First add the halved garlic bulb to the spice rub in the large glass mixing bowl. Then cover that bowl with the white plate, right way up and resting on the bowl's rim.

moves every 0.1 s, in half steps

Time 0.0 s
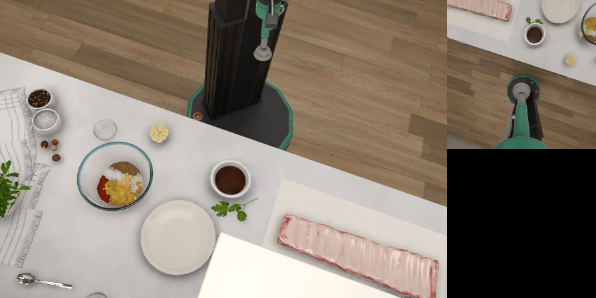C564 R540694409508599493400508496040e558584477

hold
R500504500
R500512500e500512500
R500526500e500528500
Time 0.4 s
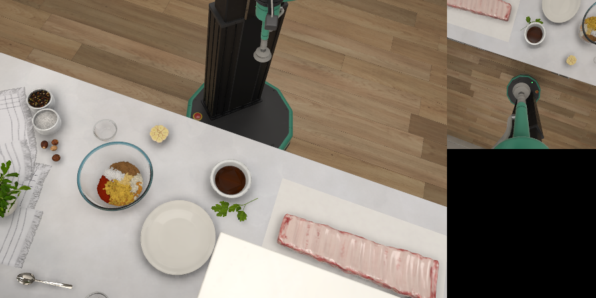C564 R540697409508599493400508496040e558585477

R497536499e500538500
R497544499e499542498
R500550500e497542495
R500548500e498540496
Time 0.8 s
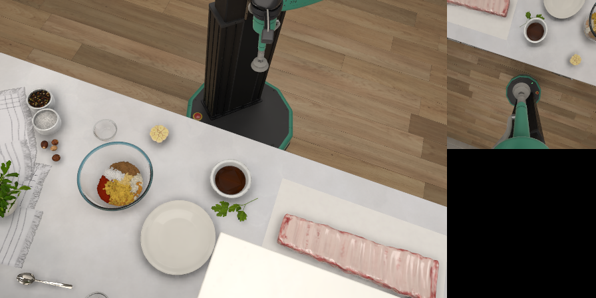C564 R540707409508599493400508496040e558594476

R500542500e500540500
R500538500e501540502
R500538500e500540500
R497536499e501540502
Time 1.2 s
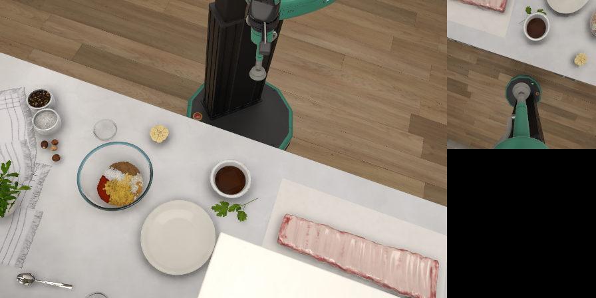C564 R540716409508599493400508496040e558603476

R497540499e500542500
R500540500e500542500
R500542500e500540500
R500540500e500540500
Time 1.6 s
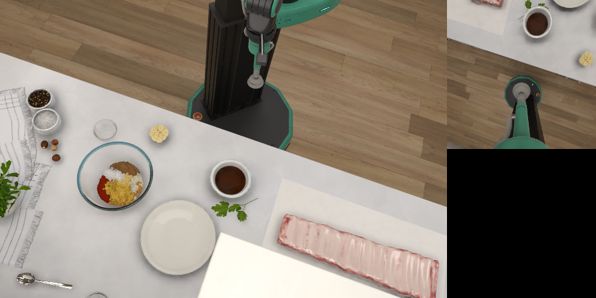C564 R540725409508599493400508496040e558612476

R500540500e500540500
R500538500e501540502
R500536500e502540504
R498526501e503538507
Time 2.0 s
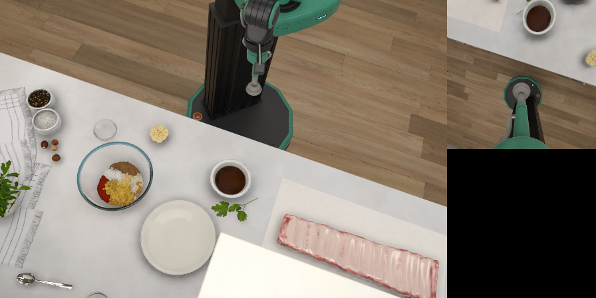C564 R540733409508599493400508496040e558621477

R497514499e503524505
R499504498
hold
hold
hold
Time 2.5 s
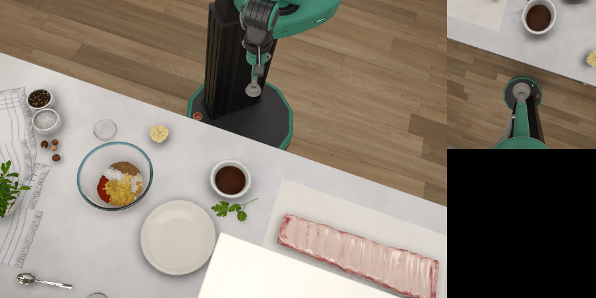C564 R540734409508599493400508496040e558624477

hold
R483502497499504503500
R464504491497506508500
R444506485496508515500
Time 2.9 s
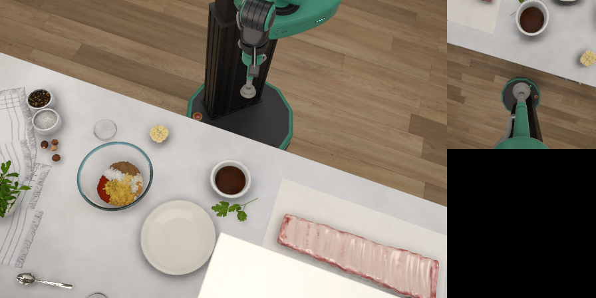C564 R535735408504600491400504499040e558624477

R426506480493510521500
R414508475487508520500
R408510476483506515500
R404512476481502516500
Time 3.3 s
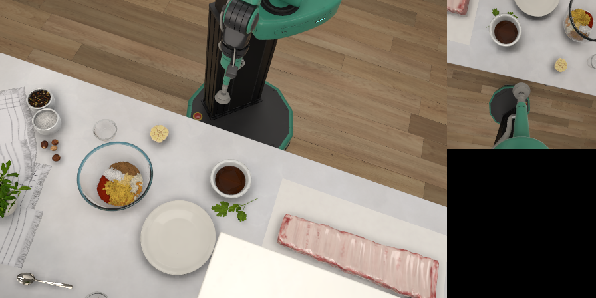C564 R518737403492598483400492504040e555625474

R403510474480498519500
R405512475481496520500
R405516475482496522500
R407516474483496524500
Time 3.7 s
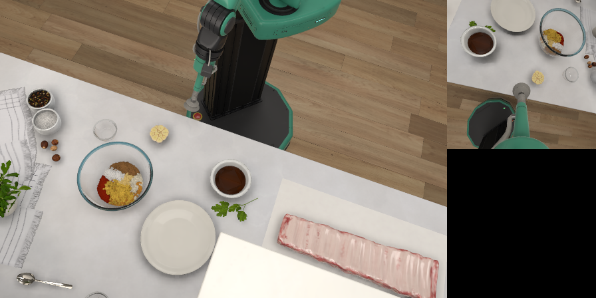C564 R494740397477592468403477504040e548628470

R410520475485496523500
R413524476488498521500
R419528479492500520500
R438530483494498514500
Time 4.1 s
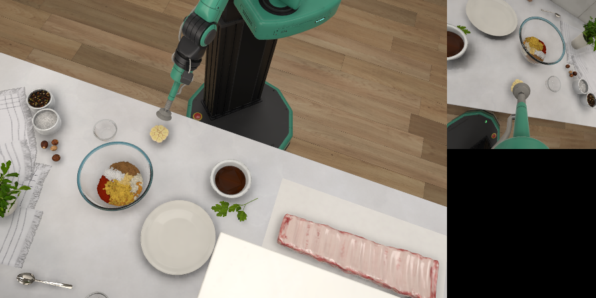C564 R476746392465585461407464504040e540632463

R462526490494498510500
R480520496496500506500
R493514499
hold
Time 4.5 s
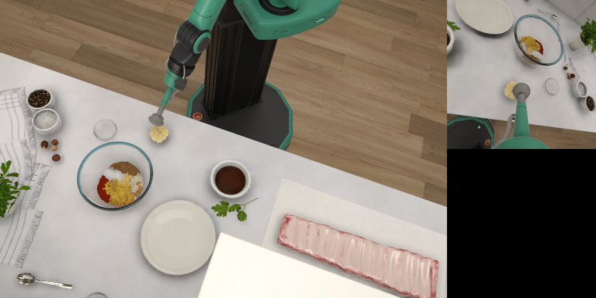C564 R472750391463583459408461504040e535636460

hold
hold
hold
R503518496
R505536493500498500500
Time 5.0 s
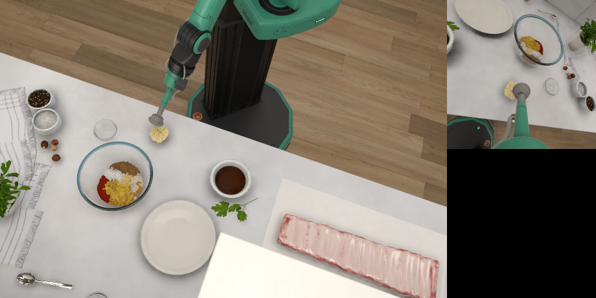C564 R472751391463583459408461505040e535637459

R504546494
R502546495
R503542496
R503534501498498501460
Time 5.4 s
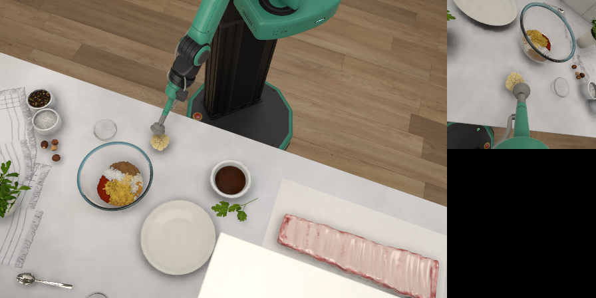C564 R472762390463583459408461504040e531642454

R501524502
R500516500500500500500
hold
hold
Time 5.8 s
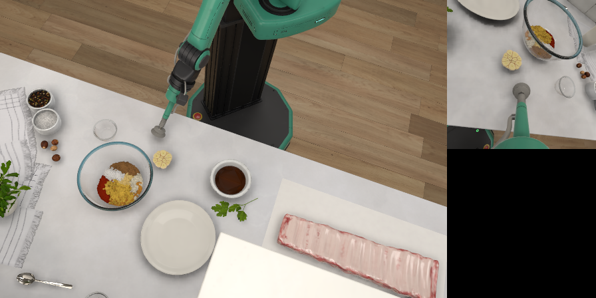C564 R473766390463583459408461503000e529644453

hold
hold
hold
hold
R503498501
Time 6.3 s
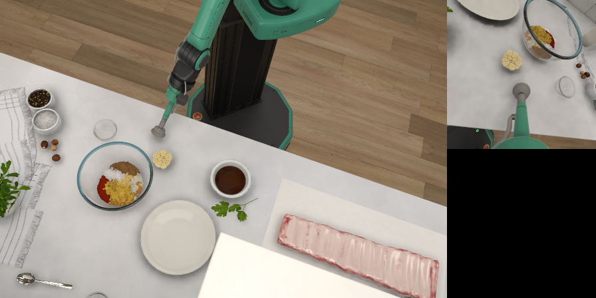C564 R473766390463583458408461503000e529644453

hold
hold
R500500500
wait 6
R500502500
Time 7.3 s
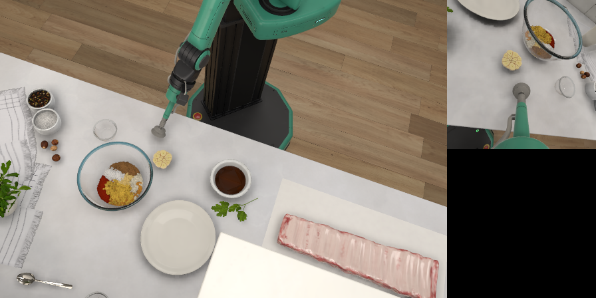C564 R473765390463583459408461503000e529644453

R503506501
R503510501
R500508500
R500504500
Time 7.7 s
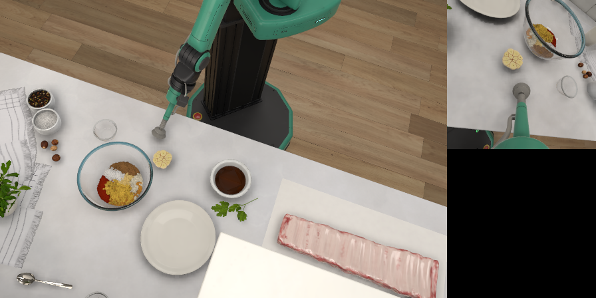C564 R473767390463583459408461503000e529645452

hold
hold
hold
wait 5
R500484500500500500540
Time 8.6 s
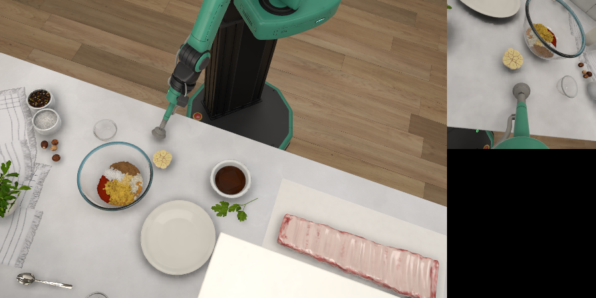C564 R473768390463583459408461503000e529645452

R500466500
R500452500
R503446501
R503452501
